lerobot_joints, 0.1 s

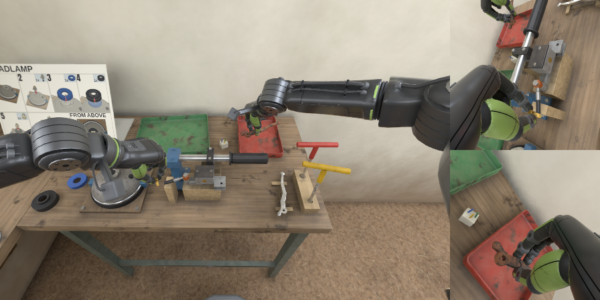R joints 98 24 -113 81 64 -51 51, 623 -99 897, 5 -16 -99, 95 31 0, 8, tips 15 34 125, 25 56 126, 6 58 125, -10 43 56, -22 42 51. L joints 76 67 -76 134 67 -62 24, 395 172 942, 8 7 -99, -71 71 -1, 0, tips 16 -38 124, 17 -56 125, 7 -45 62, -10 -43 56, -22 -42 51. Torso joints 387. Base. Head 0 47. Camera 103 1 1355, 68 0 -73, 0 -100 0
{"right_j1.pos": 98.3, "right_j2.pos": 23.9, "right_j3.pos": -113.0, "right_j4.pos": 81.3, "right_j5.pos": 64.2, "right_j6.pos": -50.7, "right_j7.pos": 51.1, "right_grip.pos": 8, "right_thumb_x.pos": 14.7, "right_thumb_y.pos": 34.2, "right_thumb_z.pos": 124.6, "right_index_x.pos": 24.9, "right_index_y.pos": 56.4, "right_index_z.pos": 125.7, "right_middle_x.pos": 6.0, "right_middle_y.pos": 57.5, "right_middle_z.pos": 125.0, "right_ring_x.pos": -9.9, "right_ring_y.pos": 43.3, "right_ring_z.pos": 55.6, "right_little_x.pos": -21.9, "right_little_y.pos": 41.8, "right_little_z.pos": 50.6, "left_j1.pos": 76.4, "left_j2.pos": 66.7, "left_j3.pos": -76.3, "left_j4.pos": 134.3, "left_j5.pos": 66.7, "left_j6.pos": -62.2, "left_j7.pos": 24.0, "left_grip.pos": 0, "left_thumb_x.pos": 15.9, "left_thumb_y.pos": -38.5, "left_thumb_z.pos": 124.1, "left_index_x.pos": 17.2, "left_index_y.pos": -56.0, "left_index_z.pos": 125.5, "left_middle_x.pos": 6.5, "left_middle_y.pos": -44.8, "left_middle_z.pos": 62.4, "left_ring_x.pos": -10.2, "left_ring_y.pos": -42.8, "left_ring_z.pos": 56.1, "left_little_x.pos": -22.0, "left_little_y.pos": -42.0, "left_little_z.pos": 50.6, "t1.pos": 386.7, "forward.pos": 0.0, "left.pos": 0.0, "turn_left.pos": 0.0, "pan.pos": 0.1, "tilt.pos": 46.9}

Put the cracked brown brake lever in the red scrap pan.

{"right_j1.pos": 95.3, "right_j2.pos": 24.1, "right_j3.pos": -111.9, "right_j4.pos": 73.5, "right_j5.pos": 71.5, "right_j6.pos": -42.7, "right_j7.pos": 32.8, "right_grip.pos": 0, "right_thumb_x.pos": 17.9, "right_thumb_y.pos": 55.4, "right_thumb_z.pos": 117.2, "right_index_x.pos": 22.0, "right_index_y.pos": 45.4, "right_index_z.pos": 121.8, "right_middle_x.pos": 5.4, "right_middle_y.pos": 49.7, "right_middle_z.pos": 120.8, "right_ring_x.pos": -10.0, "right_ring_y.pos": 43.5, "right_ring_z.pos": 55.4, "right_little_x.pos": -21.3, "right_little_y.pos": 40.9, "right_little_z.pos": 51.1, "left_j1.pos": 76.4, "left_j2.pos": 66.7, "left_j3.pos": -76.3, "left_j4.pos": 134.3, "left_j5.pos": 66.7, "left_j6.pos": -62.2, "left_j7.pos": 24.0, "left_grip.pos": 0, "left_thumb_x.pos": 17.6, "left_thumb_y.pos": -52.7, "left_thumb_z.pos": 119.0, "left_index_x.pos": 18.9, "left_index_y.pos": -41.7, "left_index_z.pos": 119.6, "left_middle_x.pos": 6.5, "left_middle_y.pos": -45.1, "left_middle_z.pos": 63.2, "left_ring_x.pos": -10.5, "left_ring_y.pos": -42.2, "left_ring_z.pos": 55.9, "left_little_x.pos": -21.6, "left_little_y.pos": -42.0, "left_little_z.pos": 50.5, "t1.pos": 386.7, "forward.pos": 0.0, "left.pos": -0.1, "turn_left.pos": 0.0, "pan.pos": 0.1, "tilt.pos": 46.9}
